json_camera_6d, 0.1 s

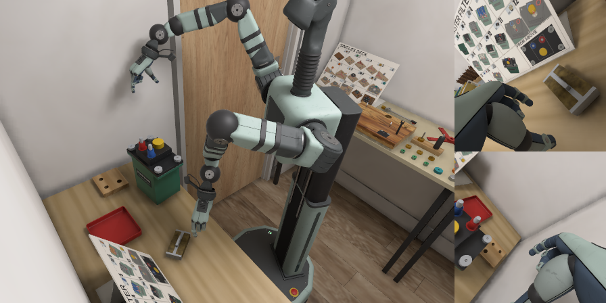R -320 -243 1145, -5 75 66, -77 39 -51, 68, tips 9 -23 97, 12 79 106, 6 37 62, -8 34 55. L -101 264 1061, -5 76 65, 22 -62 75, 35, tips 13 -7 105, 13 -72 105, 5 -37 63, -9 -34 56. Base. Camera 974, 6 -76 -65
{"right": {"position": [-0.320, -0.243, 1.145], "rotation": [0.637, 0.529, -0.560, -0.769, 0.389, -0.507], "gripper": 0.068, "thumb": [0.009, -0.023, 0.097], "index": [0.012, 0.079, 0.106], "middle": [0.006, 0.037, 0.062], "ring": [-0.008, 0.034, 0.055]}, "left": {"position": [-0.101, 0.264, 1.061], "rotation": [-0.973, -0.185, 0.137, 0.224, -0.624, 0.749], "gripper": 0.035, "thumb": [0.013, -0.007, 0.105], "index": [0.013, -0.072, 0.105], "middle": [0.005, -0.037, 0.063], "ring": [-0.009, -0.034, 0.056]}, "base": [0.000, 0.000, 0.000]}

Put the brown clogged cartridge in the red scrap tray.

{"right": {"position": [-0.320, -0.243, 1.145], "rotation": [0.637, 0.529, -0.560, -0.769, 0.390, -0.507], "gripper": 0.068, "thumb": [0.009, -0.023, 0.098], "index": [0.012, 0.079, 0.106], "middle": [0.005, 0.037, 0.062], "ring": [-0.008, 0.034, 0.054]}, "left": {"position": [-0.134, 0.273, 1.048], "rotation": [-0.972, -0.191, 0.137, 0.228, -0.622, 0.749], "gripper": 0.035, "thumb": [0.013, -0.007, 0.105], "index": [0.013, -0.072, 0.106], "middle": [0.005, -0.037, 0.062], "ring": [-0.009, -0.034, 0.056]}, "base": [0.000, 0.000, 0.000]}
